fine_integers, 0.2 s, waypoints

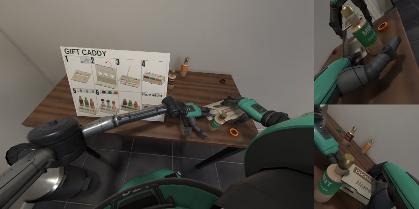R 286 -428 65, 36 2 -93, 93 6 36, 82, tips 15 -3 124, 21 94 125, 4 95 126, -13 97 122, -28 97 106. L 331 -289 -22, 4 -17 -98, -6 98 -17, 86, tips 116 -44 45, 30 -141 100, 5 -149 107, -5 -137 106, -17 -39 55. Base. Camera 119 -22 487, 57 -20 -80, -29 -96 3
28567,-42811,6521,19611,20792,3867,8211,1485,-266,12441,2142,9436,12546,410,9455,12574,-1271,9658,12159,-2783,9683,10624,33143,-28916,-2244,-963,30979,-2716,8556,11588,-4412,4543,2982,-14080,10036,488,-14856,10660,-478,-13682,10551,-1685,-3949,5468,0,0,0

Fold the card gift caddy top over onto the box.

29095,-42888,7062,19961,21126,3465,6397,1501,-330,12423,2129,8643,12626,402,8795,12618,-1270,9671,12162,-2780,9722,10571,33135,-28627,-3187,-953,31211,-1833,7057,11592,-4376,4456,2928,-14085,9998,767,-13640,11672,-443,-12858,11171,-1662,-3904,5513,-2,-4,-2
